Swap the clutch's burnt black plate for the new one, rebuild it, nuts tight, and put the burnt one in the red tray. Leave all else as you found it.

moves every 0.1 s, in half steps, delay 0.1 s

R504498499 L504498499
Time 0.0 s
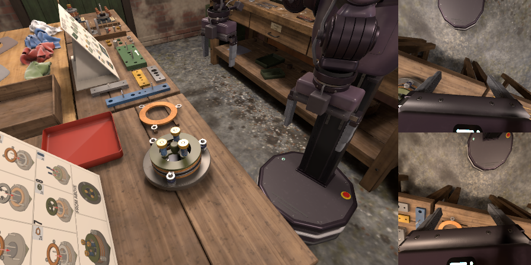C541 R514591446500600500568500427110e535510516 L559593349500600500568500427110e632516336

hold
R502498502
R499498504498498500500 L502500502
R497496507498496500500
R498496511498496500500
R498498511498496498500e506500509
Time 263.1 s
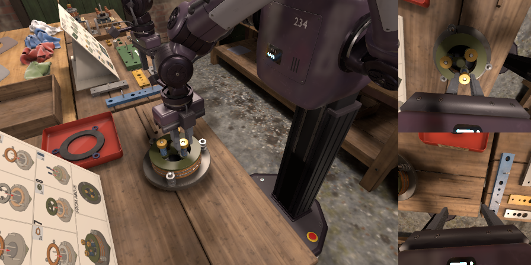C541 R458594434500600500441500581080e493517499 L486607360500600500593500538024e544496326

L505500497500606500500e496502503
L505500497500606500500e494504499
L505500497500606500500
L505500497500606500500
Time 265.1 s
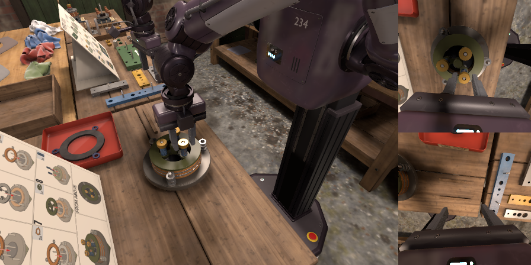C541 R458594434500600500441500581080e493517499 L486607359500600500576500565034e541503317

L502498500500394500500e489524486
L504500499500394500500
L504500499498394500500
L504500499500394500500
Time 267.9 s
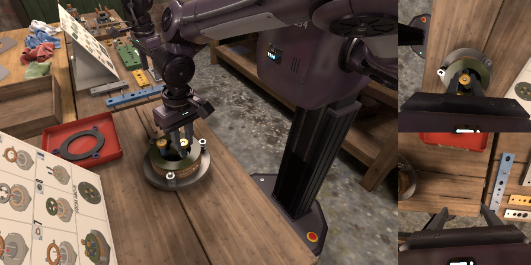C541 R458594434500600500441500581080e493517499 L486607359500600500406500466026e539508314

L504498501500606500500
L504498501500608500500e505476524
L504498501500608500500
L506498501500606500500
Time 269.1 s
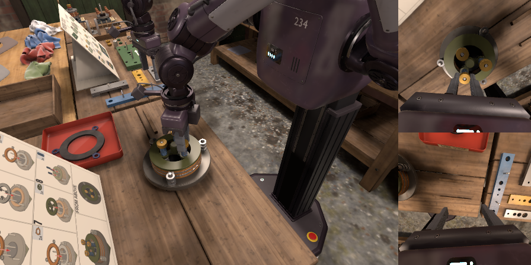C541 R458594434500600500441500581080e493517499 L486607359500600500554500584024e544496326

L504498499500606500500e496504501
L504498499500606500500e496502503
L504498499500608500500e496502503
L506498499500608500500e496502501
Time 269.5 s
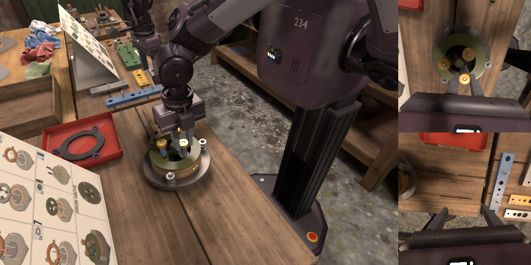C541 R458594434500600500441500581080e493517499 L486607359500600500598500517024e544496326

L506498499500606500500e497500507
L506498499500606500500e497502505
L506498499500608500500
L506498499500608500500
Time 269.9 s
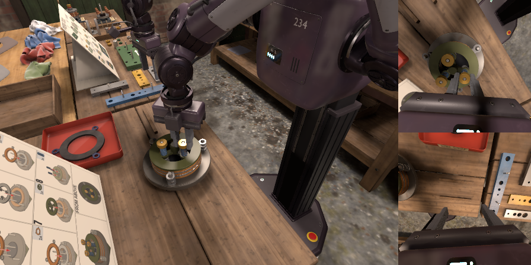C541 R458594434500600500441500581080e493517499 L486607359500600500579500439024e544495327

L506498499500598502514
L506498499500556500510
L506498499500508500500
L506498499500456500500
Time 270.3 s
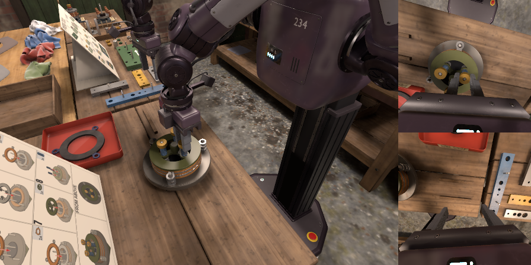C541 R458594434500600500441500581080e493517499 L486607359500600500559500420026e545493331

L506498499500418500500
L502498500500402500500
L502500500500400500500
L502500500500402500500
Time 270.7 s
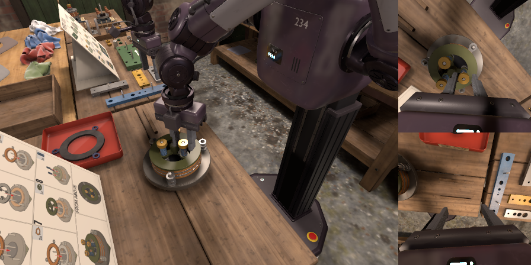C541 R458594434500600500441500581080e493517499 L486607359500600500596500472034e543497325

L502498500500402502500
L502498498500400500500
L504500497500400500500
L504500499500402500500
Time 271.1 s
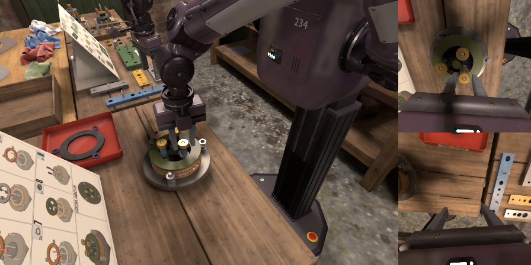C541 R458594434500600500441500581080e493517499 L486607359500600500584500555034e541502318

L502498500500402500500e491520485
L502498500500402500500
L504500499500402500500
L504500499500402500500
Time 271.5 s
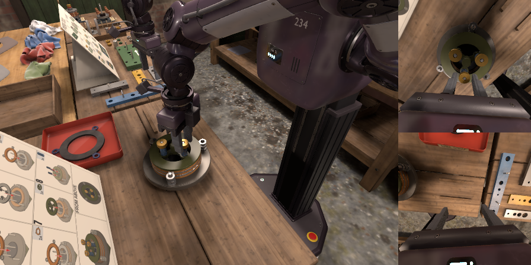C541 R458594434500600500441500581080e493517499 L486607359500600500523500597034e540507314

L502498500500402500500
L502498500498400500500e490520492
L504500499500402500500
L502500500500402500500
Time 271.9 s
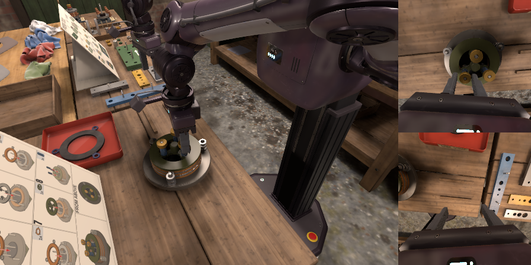C541 R458594434500600500441500581080e493517499 L486607359500600500449500586034e538513311

L504500499500408500500
L504498499500444500500
L502498500500482500500
hold
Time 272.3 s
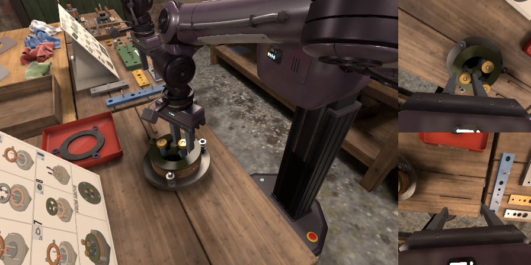C541 R458594434500600500441500581080e493517499 L486607359500600500423500563034e537516309

hold
hold
hold
L504498497500458500500e502486510
L504498499500414500500
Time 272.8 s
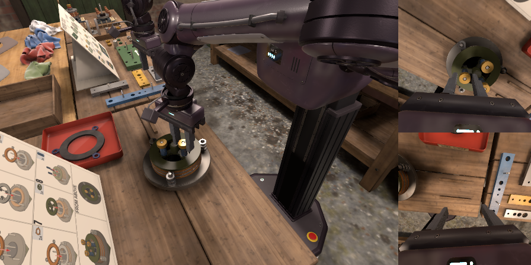C541 R458594434500600500441500581080e493517499 L486607359500600500415500553034e537515310

L504498499500402500500e498500502
L504500497500402500500e499496504
L502498500500402500500e496502503
L502500500500408500500e499498504
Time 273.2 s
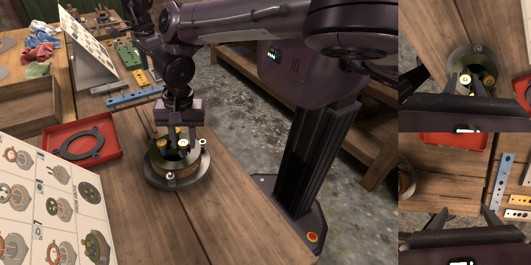C541 R458594434500600500441500581080e493517499 L486607359500600500402500480034e537515310

L502498500500444500500
L504498499500482500500
hold
hold
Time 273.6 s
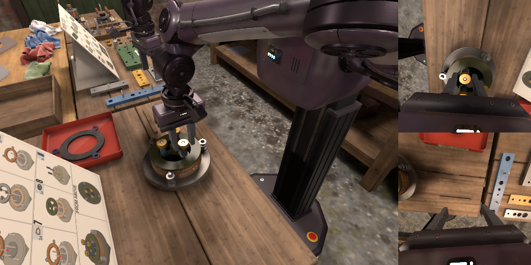C541 R458594434500600500441500581080e493517499 L486607360500600500410500456034e538514310

L502498500500504500466
L502498500500512500500
L504500499500538502500
L504500499500566502500
